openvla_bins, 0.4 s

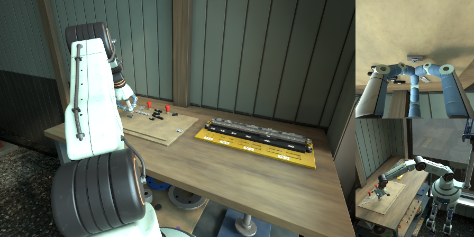R -237 -40 1019, 20 75 63, -42 -51 75, 0, tips 0 -8 132, 7 4 132, -7 4 133. Base. Camera 414, 0 -92 -40

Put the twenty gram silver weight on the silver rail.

128 128 128 128 128 128 47 128 122 129 133 130 129 122 132 129 128 128 128
